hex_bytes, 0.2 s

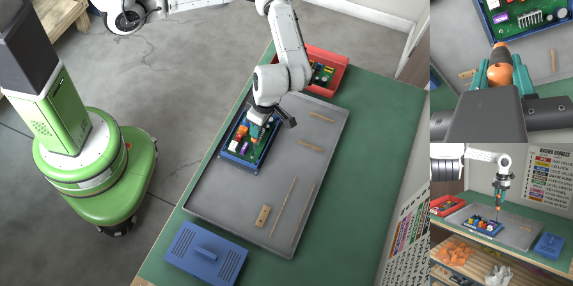R 120 980 625, -3 100 2, 56 0 83, 31. Base. Camera 1187, -1 86 51, 100 1 0

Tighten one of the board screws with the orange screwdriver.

8088107FC8297FE477FFF800800800
